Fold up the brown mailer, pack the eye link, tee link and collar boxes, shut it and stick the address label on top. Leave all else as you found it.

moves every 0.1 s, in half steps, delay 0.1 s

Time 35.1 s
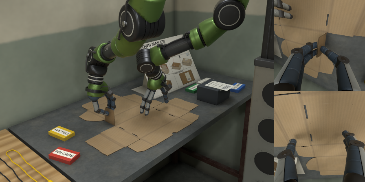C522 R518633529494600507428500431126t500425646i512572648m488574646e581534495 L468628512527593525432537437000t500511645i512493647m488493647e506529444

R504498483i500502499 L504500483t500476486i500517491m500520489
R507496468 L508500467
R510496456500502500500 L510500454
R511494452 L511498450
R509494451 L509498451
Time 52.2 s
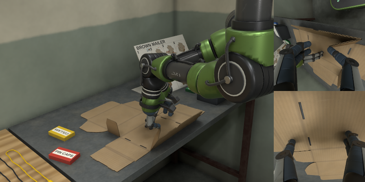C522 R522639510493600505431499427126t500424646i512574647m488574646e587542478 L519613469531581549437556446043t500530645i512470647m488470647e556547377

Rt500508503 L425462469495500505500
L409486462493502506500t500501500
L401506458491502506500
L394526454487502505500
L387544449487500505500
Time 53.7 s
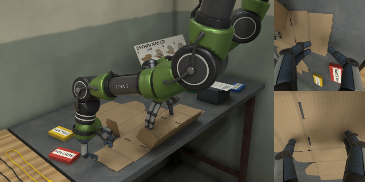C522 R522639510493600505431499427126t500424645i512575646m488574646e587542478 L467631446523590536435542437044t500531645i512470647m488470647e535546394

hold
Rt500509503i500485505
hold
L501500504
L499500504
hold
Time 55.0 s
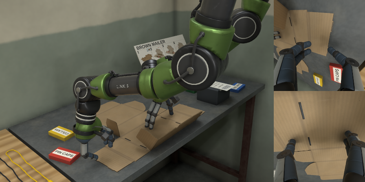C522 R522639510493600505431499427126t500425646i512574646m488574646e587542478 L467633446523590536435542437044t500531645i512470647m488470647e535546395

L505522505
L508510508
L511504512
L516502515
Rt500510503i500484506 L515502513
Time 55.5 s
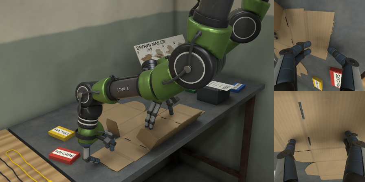C522 R522639510493600505431499427126t500425646i512574646m488574646e587542478 L469636448523590536435542437043t500531645i512470647m488470647e534545396

L513502511
Ri500483506 L510500508
Ri500483505 L508488506503500495500
L508472506t500497501
L508456508506500492500t500495500
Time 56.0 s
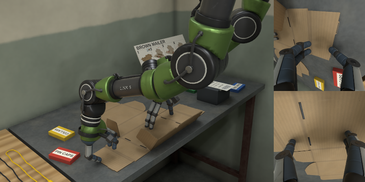C522 R522639510493600505431499427126t500425645i512574647m488574646e587542478 L470635449523590536435542437048t500536646i512470647m488470647e535546395

L513448511506500492500t500493500
L519446518508502492500t500491499
Rt500510504 L525448525508502492500t500489499
L530456530508502492500t500488498
L532464531508502492500t500487498
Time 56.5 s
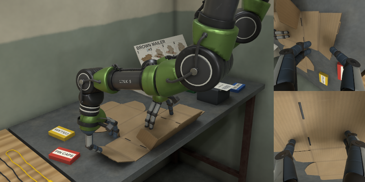C522 R522639510493600505431498427126t500424645i512574647m488574646e587542478 L472624451527588540436547439050t500537646i512470647m488470647e538546393

L533474533508500492500t500487498
L530482530508500492500t500489498
Rt500511504 L513480509505500495500
L488478484501500498500t500499500
L461500458497500503500t500505501
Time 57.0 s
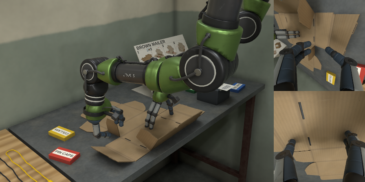C522 R522639510493600505431499427126t500425645i512575647m488574646e587542478 L477618456530585543438552441036t500523644i512470647m488470647e540547393

L448538447493500506500t500507502
L456570453493500506500t500506501
L470582470495500505500
Rt500510504i500482504 L487578487t500502500
L498568499
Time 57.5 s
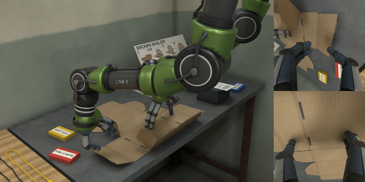C522 R522639510493600505431499427126t500425645i512574646m488574646e587542478 L468629447528587540436548439043t500531645i512470647m488470647e535546394

L513544513502500501500
Ri500482505 L525518525504500499500
Rt500511505 L532486529508500498500
Ri500482506 L529460528511500495500
L527440524513500495500
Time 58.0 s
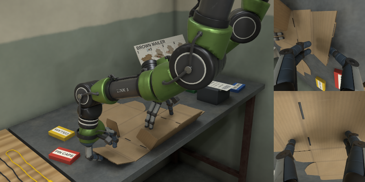C522 R522639510493600505431499427126t500424646i512574646m488574647e587542478 L472633451528586542436550441044t500531645i512470647m488470647e536546394

L522432521513502493500
Ri500482506 L524430523509502494500
Rt500511503 L527432528507502494500t500499500
L533438535
Rt500511503 L539442540
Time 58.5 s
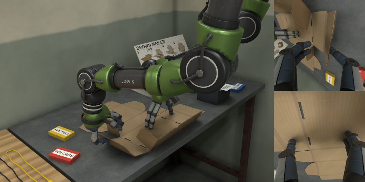C522 R522639510493600505431499427126t500425646i512574646m488574647e587542478 L477619456532582548438556445045t500532646i512470647m488470647e541547392

L544450545t500498500
Ri500481506 L547458550
L550468554
L552478555t500498500
L555488557t500498500
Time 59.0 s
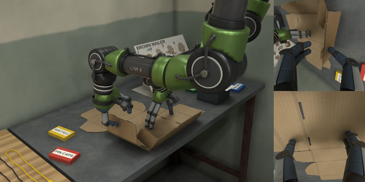C522 R522639510493600505431499427126t500425645i512575646m488574646e587542478 L488609467532582548438556445044t500531646i512470647m488470647e544547392

L555496559498500500500
L555506559496500501500
Ri500480506 L550512552495500503500
L522500521
L489482488t500501500
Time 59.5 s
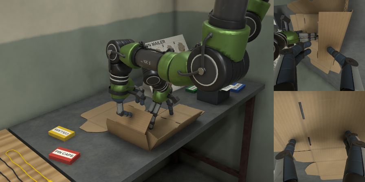C522 R522639510493600505431499427126t500425645i512575646m488574646e587542478 L498609478530583546437554444042t500529645i512470647m488470647e544547394

L465464465
L459456458t500502500
L465444465
L475440473
L487452487
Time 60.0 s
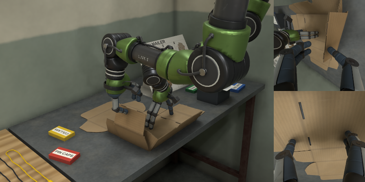C522 R522639510493600505431499427126t500425645i512575646m488574647e587542478 L491601471530583546437554444044t500531645i512470647m488470647e544547392

Ri500479506
hold
hold
Rt500510504
R506516499t500510502i500485503m500496500 L501506504499498502500
R506504499t500514501i500485501m500488500 L510528514492498510500
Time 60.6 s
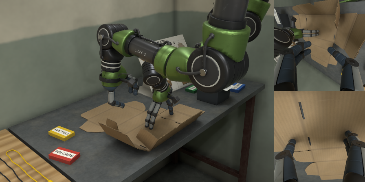C522 R522639510493600505431499427126t500425645i512574646m488574647e587542478 L490596470530583546437554444044t500531645i512470647m488470647e544547392

R506490499t500513501i500487501m500488500 L521556528484496520500
R506474499t500514501i500485501m500488500 L532576540477496526500
R512462497500502502500t500512500i500487501m500489500 L539584542476494530500
R541448492497518515500t500511500i500489500m500489500 L539582540478492530500
R578440483494536528500t500511500i500489500m500489500 L540582536480492529500
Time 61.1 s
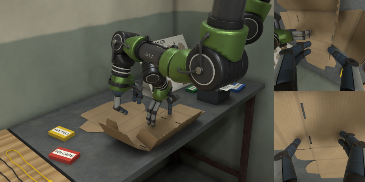C522 R523634509492600505429498429094t500444646i512556647m488555647e594544477 L495612477513593534432534435044t500531645i512470647m488470647e545547396

R609432476491554537500t500511500i500489500m500489500 L537580534482492529500
R619426471488560542500t500511500i500489500m500488500 L537578534482494529500
R617430472486564545500t500511500i500488500m500488500 L532574531484496529500
R610440471489564546500t500511500i500488500m500488500 L527564528487498524500
R599458474488566544500t500512500i500488500m500489500 L519544520492498516500
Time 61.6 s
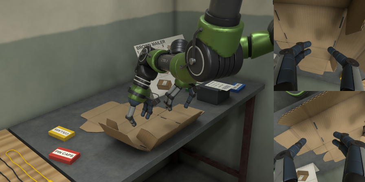C522 R544621505467594506412472460065t500459646i512541647m488539647e631547468 L501627484494597523430512429044t500531645i512470647m488470647e544545407

R588474474490568542500t500504499i500497499m500497499 L509522510
R575496478489568540500t500514497i500489498m500489498
R563512481489568540500t500503500i500496500m500497500
R550528484487568538500t500509498i500493499m500493499
R538538489485568539500t500497501i500500501m500502501 L501500498
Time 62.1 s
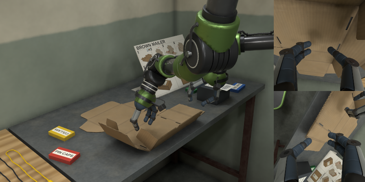C522 R560618501446582521418444508040t500472645i512529646m488528646e654540456 L503631486489597520430507428044t500531645i512470647m488470647e544544410

R522546497483568539500
R505548505480566538500i500502501
R496534507484548529500
R495518505492526516500
R498506500
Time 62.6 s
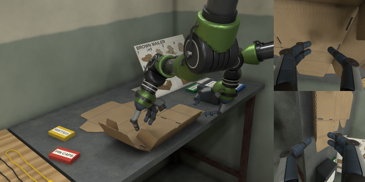C522 R563626502440571537447430548043t500469645i512530647m488530647e656538451 L503631486489597520430507428044t500531645i512470647m488470647e544544410

hold
hold
R501498498
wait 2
L501498496
hold
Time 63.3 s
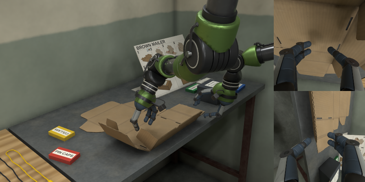C522 R563627502440570538449429549043t500469645i512530647m488530647e656538451 L503631486489597520430507428044t500531645i512470647m488470647e544544410

hold
hold
L501518496
R498502500 L501536496
R489518507502500501500 L501544496
R480534517503500503500 L500542498
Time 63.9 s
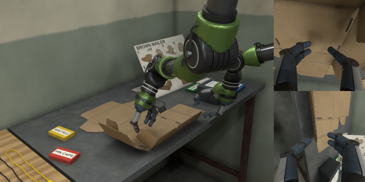C522 R563627502440570538449429549043t500469645i512530647m488530647e655538452 L503635485489597520430507428044t500531645i512470647m488470647e544543411

R467536526505500505500 L500534500
R462528532505496503500 L500530498
R458510531511478495500
R459498526517456486500 L501526498
R457490519522440480500 Lt500501502
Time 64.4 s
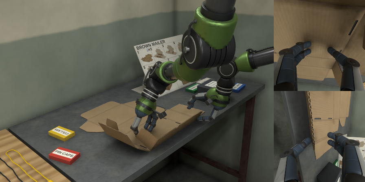C522 R555632508436568536444427538044t500469645i512530647m488530647e646542455 L503638485487597519431505428043t500531644i512470646m488470647e543542414

R458486512521432478500
R456486506520430481500 Lm500501500
R457486502518430481500 L501526498503502497500t500498500i500502500m500503499
R458488496517428484500 Lt500494500i500505500m500506499
R460490489515428484500
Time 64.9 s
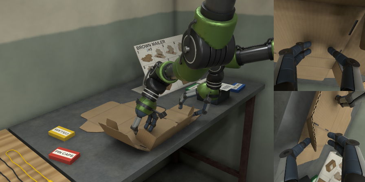C522 R548630508433573515426433497044t500468645i512530647m488530647e639545460 L503638485487597519431505428043t500531644i512471646m488472646e543542414

R461490485513428487500 Li500505500
R462488480511428487500 Lm500501500
R462488472510426489500 Lt500495500i500504500m500499500
R462488462508428492500t500501500 Lt500496500i500503500m500498500
R465490451507436494500 Lt500497501
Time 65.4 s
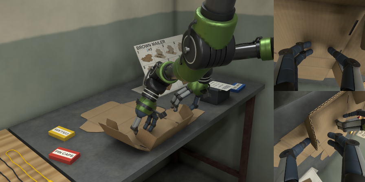C522 R539627502441579484437442448044t500468645i512530647m488530647e633547464 L503638485487597519431505428041t500531644i512471645m488475646e543542414

R468492444503448497500t500502500 Li500502501m500498500
R475498438499464496500 Lt500495501i500504501m500501500
R483504436495478495500 Lt500494500i500505500
R491512436492490494500 Lt500493500m500502500
R498518441490496492500 Lt500494500
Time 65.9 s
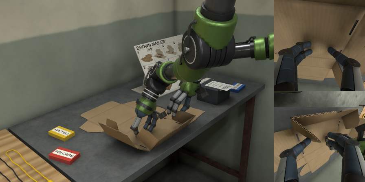C522 R535626490449581470451444433044t500469646i512530647m488530647e632547467 L503638485487597519431505428041t500531644i512471645m488475646e543542414

R502516458
R501506479 Lt500495501m500499500
R504480499 Lt500496501i500504501
R509456510
R515440519 Lt500497501m500499500
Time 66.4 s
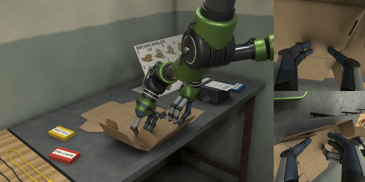C522 R536625484452581467450443435043t500470645i512530647m488530647e633547467 L503638485487597519431505428041t500531644i512470646m488475646e543542414

R520438524
R526440529 Li500503500
R528442532500500498500
R536446539502502493500t500499500
R538452546506502490500
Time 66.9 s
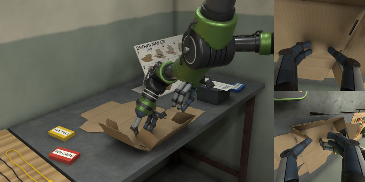C522 R542612490453582467449444435043t500470645i512530647m488530647e637546464 L503638485487597519431505428042t500531644i512471645m488474646e543542414

R531464552507504488500 Lt500496501
R516478558507504488500 Li500504501
R495494565507504488500
R476508572509504487500
R455526587509502487500 Li500504500
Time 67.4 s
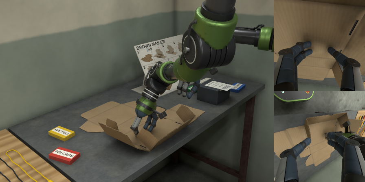C522 R546608501458586472443451434044t500469645i512530647m488530647e632547464 L503638485487597520431505428042t500531644i512471646m488474646e543542414

R440540601508502490500 Li500503500
R431554613506500490500
R431564615504500491500
R435574615502498493500
R441580611501498494500
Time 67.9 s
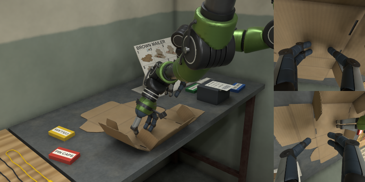C522 R533618523465590476440458432044t500469645i512530647m488530647e610547478 L503638485487597519431505428041t500531644i512471646m488474646e543542414

R449576595497498497500
R459564576496500499500
R476542545
hold
R497506505
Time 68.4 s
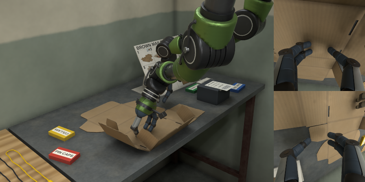C522 R524632540466590473440457432044t500469645i512530647m488530647e594542492 L503638485487597519431505428041t500531644i512471645m488474646e543542414

hold
hold
hold
hold
R496504501
R494504501
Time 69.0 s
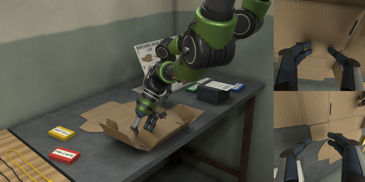C522 R524632540466590474440458432044t500469645i512530647m488530647e594542492 L503638485487597519431505428041t500531644i512471645m488474646e543542414

hold
hold
hold
R495520497
R490534492
R485534487
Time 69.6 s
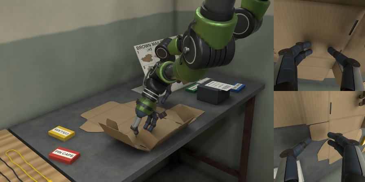C522 R523633540466590474440458432044t500469645i512530647m488530647e592541494 L503638485487597519431505428041t500531644i512471645m488474646e543542414

R482520486
R484508485
R486502485
R488488486497498503500
R489472488493498506500
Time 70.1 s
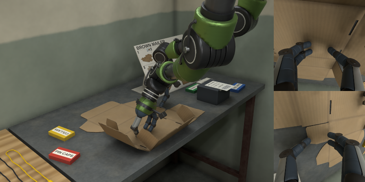C522 R520636538466591474439459432046t500467645i512530647m488530647e590540493 L503638485487597519431505428042t500531644i512471645m488474646e543542414

R486456485490498509500
R481444482490500509500t500507500
R475444473492500508500t500510499
R470450468493500506500t500513499
R461460460493500506500t500516498
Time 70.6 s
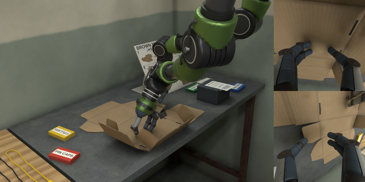C522 R518626535463588470442453434053t500459646i512530647m488530647e594542490 L503638485487597519431504428042t500531644i512471645m488474646e543542414

R453472452t500517498
R450486446493498506500t500517498
R450502446491498506500t500512499
R458510453491498506500t500502501
R464512461490500509500t500497502
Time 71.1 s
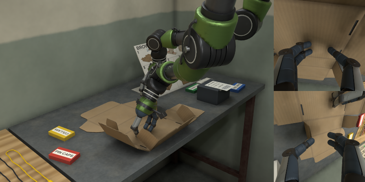C522 R509620526461586468443450435032t500480643i512530647m488530647e591542488 L503638485487597519431505428041t500531644i512470645m488474646e543542414

R472514468488500511500t500494502 Lt500496500i500505500m500501500
R475516475487500513500t500493502
R481522480487498513500t500491501 Lt500495500
R482526484488498511500t500490501
R484530485490498509500t500489501 Lt500495501
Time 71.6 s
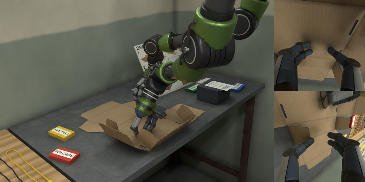C522 R503623519454580460448440439036t500477644i512530647m488530647e589541489 L503638485487597519431505428041t500531643i512470645m488475646e543542414

R485532487493500506500t500490501
R487534489t500494501 Lt500496501
R489534490
R500518500506500492500 Lm500499500
R509500510517502484500t500499500 Li500504501
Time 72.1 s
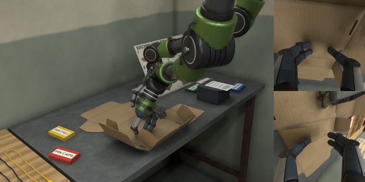C522 R501630516452577457450436441047t500466646i512530647m488530647e586539491 L503638485487597519431505428041t500531644i512470645m488475646e543542414

R518480522528502473500t500501500
R525474527533504467500
R530482532526502471500t500502500
R531496534514502480500
R531506536503500487500t500502500
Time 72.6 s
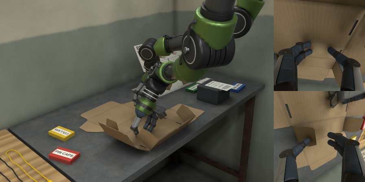C522 R506627522468591474439459432046t500467646i512530647m488530647e586540488 L503638485487597520431505428041t500531644i512470646m488474646e543542414

R531508536498500490500
R533508535498500492500 Li500504500
R531508534498500492500
R522506521 Lt500496501
R509504512
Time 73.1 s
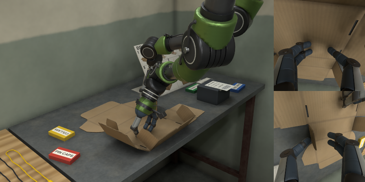C522 R513628529473593473437462432044t500468646i512530647m488530647e586539491 L503638485487597519431505428041t500531644i512470646m488474646e543542414

hold
hold
hold
Rt500505500i500496500m500496500
R500500502t500506500i500495500m500495500
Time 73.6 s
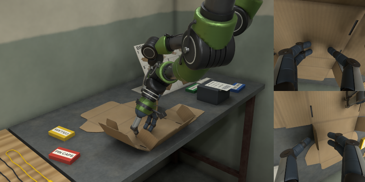C522 R513628530474593473436463433043t500469646i512529647m488529647e585539492 L503638485487597519431505428041t500531644i512470646m488474646e543542414

Rt500506499i500495500m500495500
Rt500506499i500495500m500495500
Rt500506500i500495500m500495500
Rt500505500i500495500m500495500
R498502500t500505500i500495500m500495500
